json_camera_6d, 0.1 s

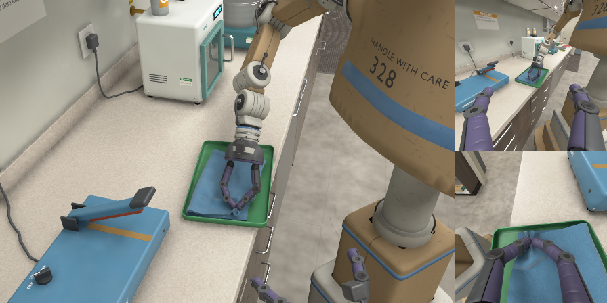R 22 121 1044, -15 98 -11, -96 -12 24, 0, tips 0 -7 145, 0 8 145. L 113 170 637, -27 -42 87, 96 -23 18, 126, tips 0 75 146, 0 -74 147. Camera 765, 0 -79 -61
{"right": {"position": [0.022, 0.121, 1.044], "rotation": [-0.221, -0.147, -0.964, -0.963, -0.122, 0.240], "gripper": 0.000, "thumb": [0.000, -0.007, 0.145], "index": [0.000, 0.008, 0.145]}, "left": {"position": [0.113, 0.170, 0.637], "rotation": [-0.123, -0.880, -0.459, 0.956, -0.230, 0.184], "gripper": 0.126, "thumb": [0.000, 0.075, 0.146], "index": [0.000, -0.074, 0.147]}}

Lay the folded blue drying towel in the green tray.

{"right": {"position": [0.023, 0.121, 1.044], "rotation": [-0.221, -0.147, -0.964, -0.963, -0.123, 0.240], "gripper": 0.000, "thumb": [0.000, 0.019, 0.129], "index": [0.000, -0.026, 0.122]}, "left": {"position": [0.113, 0.170, 0.637], "rotation": [-0.122, -0.879, -0.460, 0.956, -0.230, 0.185], "gripper": 0.126, "thumb": [0.000, 0.075, 0.146], "index": [0.000, -0.074, 0.147]}}
